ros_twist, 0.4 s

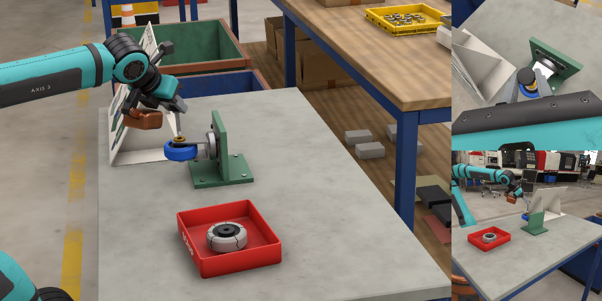R 414 175 183, 53 46 -71, 66 -75 0, 31. Camera 102 -1444 763, 23 89 -39, 96 -28 -6

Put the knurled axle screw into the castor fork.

twist: {linear: {x: 0.000, y: 0.002, z: -0.001}, angular: {x: 0.00, y: 0.00, z: 0.00}}
gripper: {position: 0.021}
